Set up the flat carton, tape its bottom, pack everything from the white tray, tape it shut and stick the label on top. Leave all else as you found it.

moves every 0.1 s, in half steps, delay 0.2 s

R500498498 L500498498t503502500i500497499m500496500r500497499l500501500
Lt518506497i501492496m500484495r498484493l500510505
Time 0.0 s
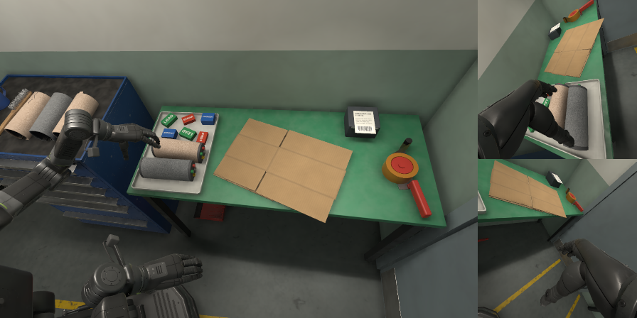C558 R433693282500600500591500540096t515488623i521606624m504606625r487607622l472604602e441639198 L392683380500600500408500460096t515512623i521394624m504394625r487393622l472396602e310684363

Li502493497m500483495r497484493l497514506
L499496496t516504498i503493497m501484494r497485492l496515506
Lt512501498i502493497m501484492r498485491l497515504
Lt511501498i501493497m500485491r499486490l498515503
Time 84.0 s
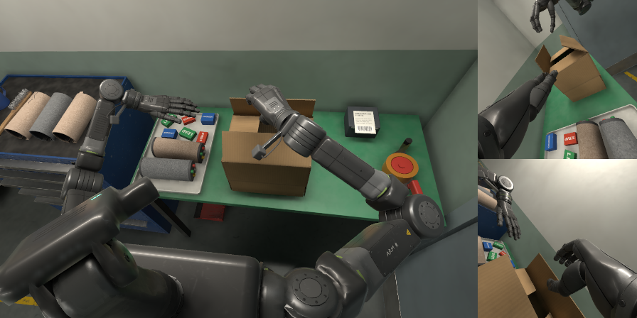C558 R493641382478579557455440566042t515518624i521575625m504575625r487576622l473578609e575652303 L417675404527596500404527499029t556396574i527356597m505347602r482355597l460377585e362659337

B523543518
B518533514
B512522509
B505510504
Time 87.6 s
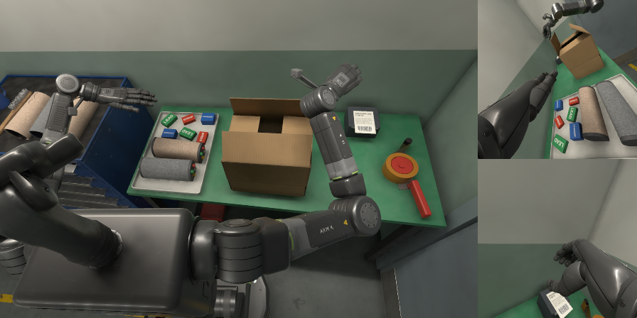C558 R566655416520577561576448540042t515518624i521575625m504575625r487576622l473578609e553665306 L381675417527596502404527491029t556396574i527356597m505347602r482355597l460377585e330659346

R594568429475530521500
R589568424475526521500
R587568420475522521500
R584570417477520521500
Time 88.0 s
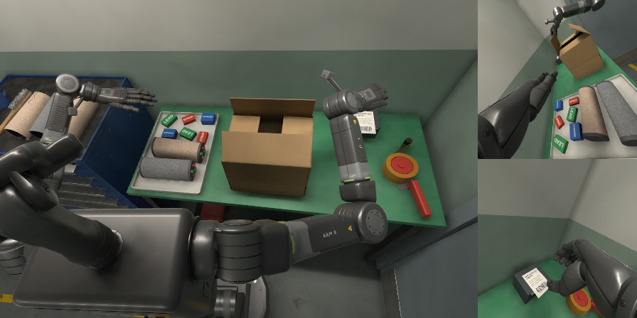C558 R586670403520588542590467527042t515518624i521575625m504575625r487576622l473578609e555664301 L381675417527596502404527491029t556396574i527356597m505347602r482355597l460377585e330659346

R581570413477518519500e517484460
R577570410479516516500e517482460
R574568409480516514500
R572568407480514512500
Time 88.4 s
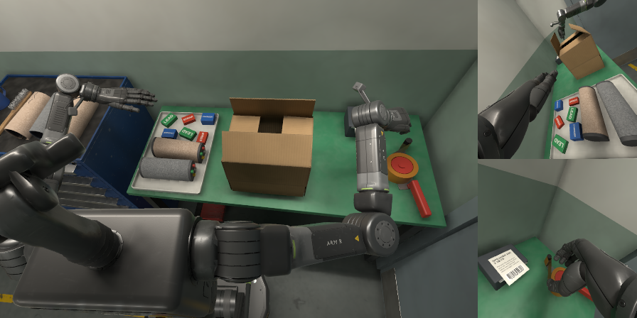C558 R603684386511596525597484518042t515518624i521575625m504575625r487576622l473578609e558662294 L381675417527596502404527491029t556396574i527356597m505347602r482355597l460377585e330659346

R571568405482514512500
R570568405483512509500
R566566408485512507500
R561562413485512505500
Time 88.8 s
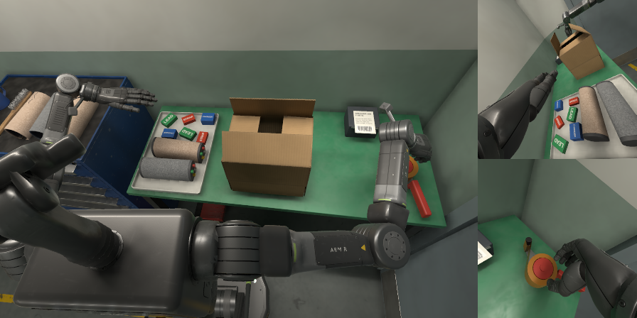C558 R618699368504599511599495510042t515518624i521575625m504575625r487576622l473578609e560659287 L381675417527596502404527491029t556396574i527356597m505347602r482355597l460377585e330659347

R548546432488510502500
R530530456
R514512479496502499500
R502502491
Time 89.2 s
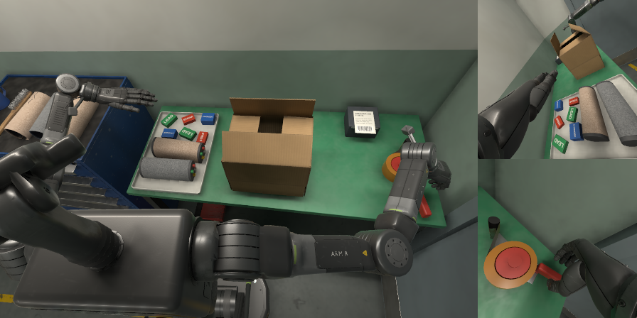C558 R630711351500600502600500502042t515518624i521575625m504575625r487576622l473578609e560660284 L381674417527596502404527491029t556396574i527356597m505347602r482355597l460377585e330659347

hold
hold
hold
hold
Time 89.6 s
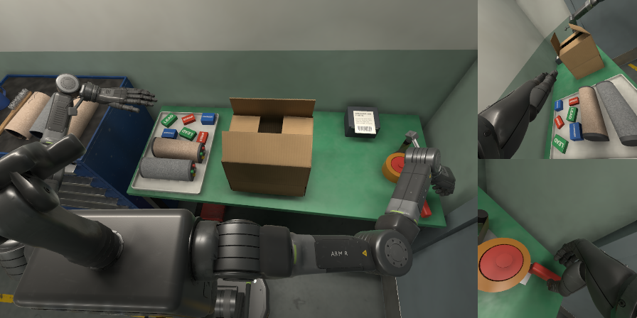C558 R632713348500600500600500501042t515518624i521575625m504575625r487576622l473578609e560660284 L381675417527596502404527491029t556396574i527356597m505347602r482355597l460377585e330659347

R496496501
hold
hold
R498496500
hold
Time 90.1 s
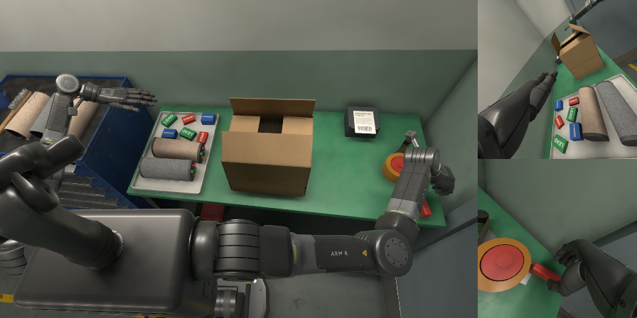C558 R632713348500600500600500501042t515518624i521575625m504575625r487576622l473578609e560660284 L381675417527596502404527491029t556396574i527356597m505347602r482355597l460377585e330659347

hold
R500512498t500503500i500498500m500499500r500499500l500499500
R500528500t500507499i500496499m500498499
R500546500t500502500i500499500m500499500
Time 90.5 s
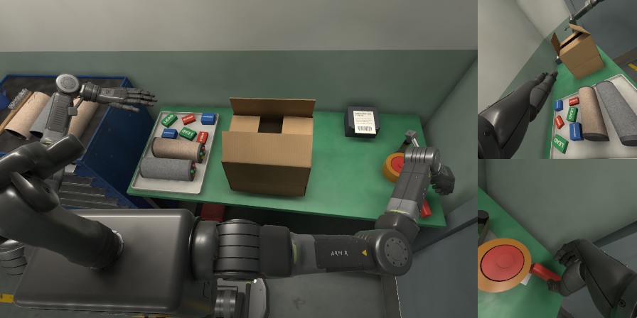C558 R632713348500600500600500501042t515518624i521575625m504575625r487576622l473578609e560660284 L381675417527596502404527491029t556396574i527356597m505347602r482355597l460377585e330659347

R500556500t500499500i500501500
R500556500
R498544500
R498528498
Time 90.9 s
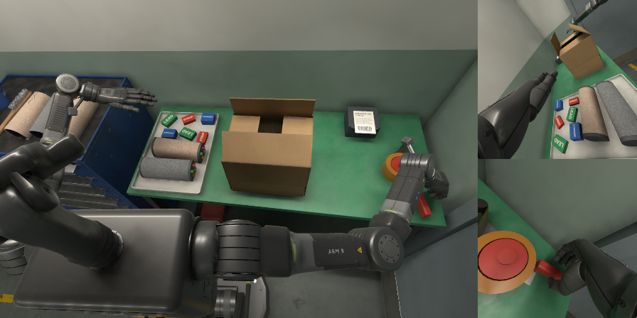C558 R632723349500600500600500501038t515521624i521573625m504574625r487575622l473577609e558664287 L381675417527596502404527491029t556396574i527356597m505347602r482355597l460377585e330659347

R498516498
R500506498
hold
hold
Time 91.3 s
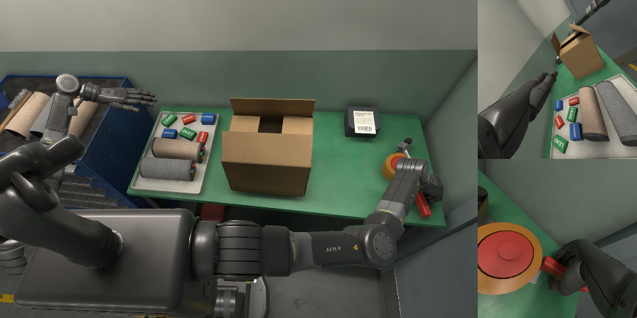C558 R632729349500600500600500501039t515520624i521574625m504574625r487575622l473577609e556667289 L381675417527596502404527491029t556396574i527356597m505347602r482355597l460377585e330659347

hold
Rt500504500i500495500m500495500r500495500l500496500
hold
Rm500495500r500495500l500496500
Rt500503500i500495500m500495500r500495500l500495500
Rt500503500m500495500r500495500l500495500
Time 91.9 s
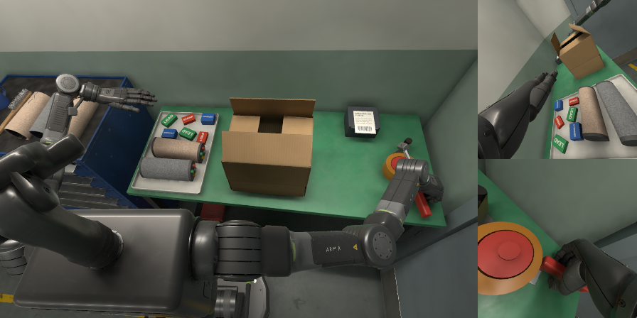C558 R633729349500600500600500501033t515523624i521570625m504571625r487572622l473574609e556667289 L381675417527596502404527491029t556396574i527356597m505347602r482355597l460377585e330659347

Rt500503500i500496500m500495500r500495500l500495500
Rt500503500i500495500m500495500r500495500l500495500
Rt500503500m500495500r500495500l500495500
Rt500504500i500495500m500495500r500495500l500495500
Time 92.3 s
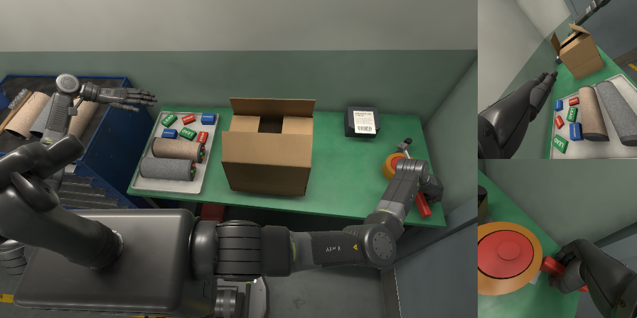C558 R633729349500600500600500501025t515526624i521566625m504565625r487566622l472569609e556667289 L381675417527596502404527491029t556396574i527356597m505347602r482355597l460377585e330659347

Rt500499500i500495500m500500499r500495500l500494500
Ri500497500m500501500r500494500l500494500
Rt501515496i499494498m500496498r500498499
Rt503531489i499488495m501491497r500496498
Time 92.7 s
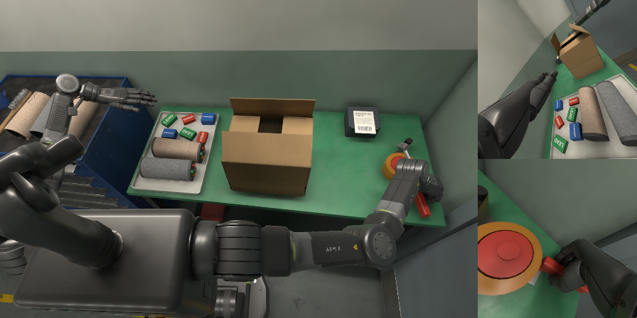C558 R633729349500600500600500501020t515527625i521561626m504561626r487561622l472562609e556667289 L381675417527596502404527491029t556396574i527356597m505347602r482355597l460377585e330659347

Rt504541482i499482492m501488496r501495498
Rm501490496r501495498l501497499
Ri499481492m500489496
Rr501495498
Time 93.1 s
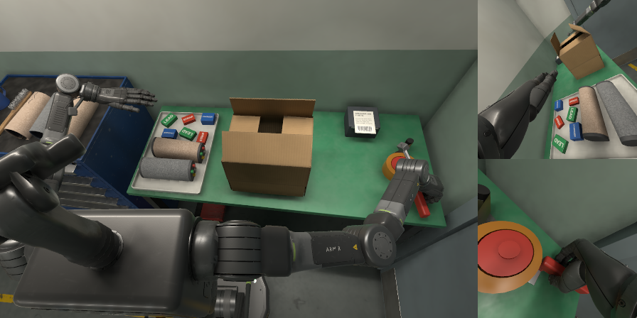C558 R633729349500600500600500501016t516529624i521560625m504560625r487559622l472559610e556667289 L381675417527596502404527491029t556396574i527356597m505347602r482355597l460377585e330659347

hold
hold
R498488500502502500500
R498474500504502499500
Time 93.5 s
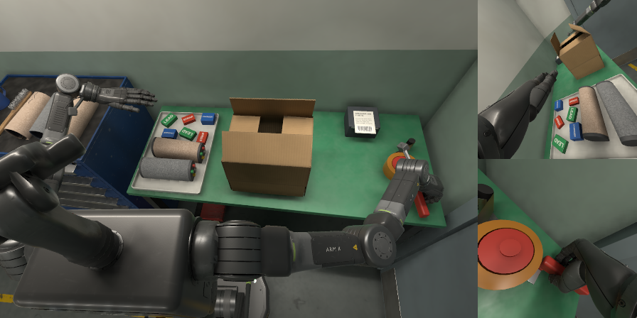C558 R633729349500600500600500501016t516529624i520560625m504559625r488559622l472558609e556667289 L381675417527596502404527491029t556396574i527356597m505347602r482355597l460377585e330659347

R499450504506500499500
R499432506508500500500
R498418511511500502500e518466478
R499416515515502501500e517466481
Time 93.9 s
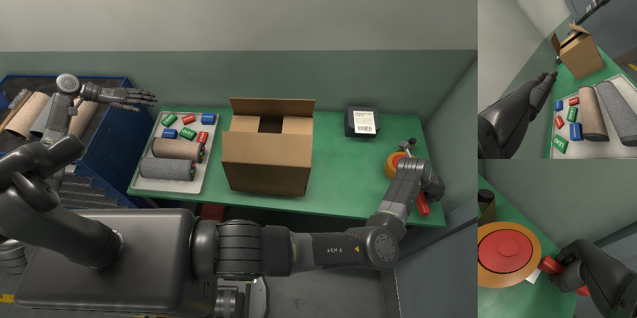C558 R633726349500600502600500501016t516529624i520560625m504559625r488558621l473557609e557666287 L381675417527596502404527491029t556396574i527356597m505347602r482355597l460377585e330659347

R497418519518502501500t502538482i500480491r500498499l499500500
R499420525522500500500
R498424531527500501500
R499428535531500502500l501499500
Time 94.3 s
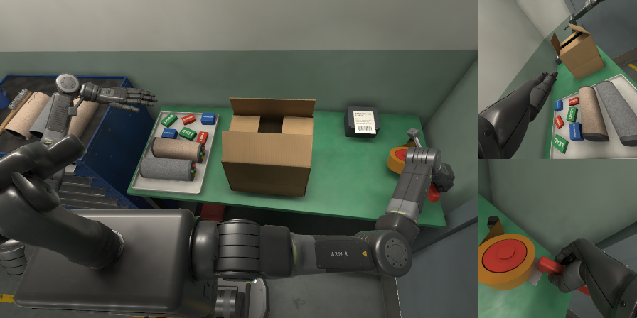C558 R632711353500599510600500500016t516529624i520560625m504559625r488558621l473556609e560660283 L381674417527596502404527491029t556396574i527356597m505347602r482355597l460377585e330659347

R497432539535500501500
R498434543537500501500
R497432535533500500500t502537483m501489495r500498500
R499432525522500500500
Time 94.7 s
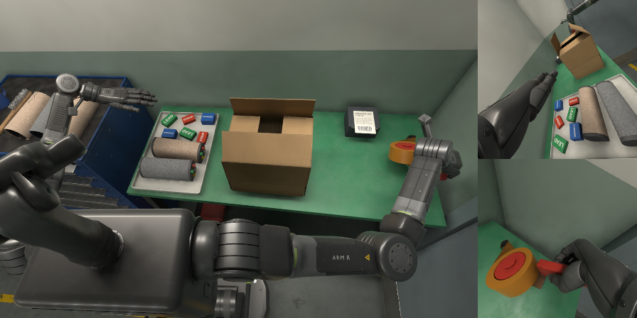C558 R632697360500596529600500501016t516529624i520560625m504559625r488556620l473556609e561658282 L381675417527596502404527491029t556396574i527356597m505347602r482355597l460377585e330659347

R498442511512500500500
R498458502
R498476498r500498499
R498488498504500499500
